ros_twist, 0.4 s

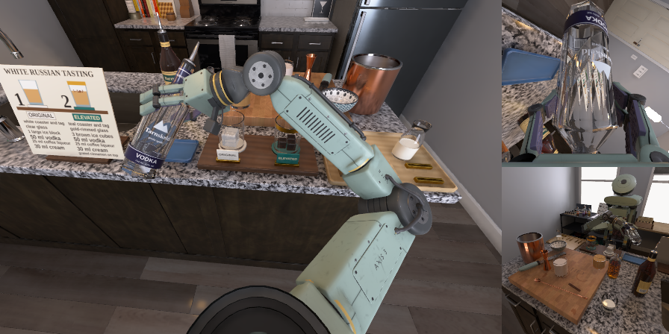R 628 238 193, 7 91 -41, -57 37 74, 80. Base. Head 5 45. Camera 238 8 427, 71 6 -71, 9 -100 0

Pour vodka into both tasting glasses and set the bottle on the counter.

twist: {linear: {x: -0.085, y: -0.041, z: -0.034}, angular: {x: 0.26, y: 0.41, z: -0.01}}
gripper: {position: 0.066}
cmd_vel: {linear: {x: 0.000, y: 0.000}, angular: {z: 0.000}}
head: {pan: 0.00, tilt: 0.00}
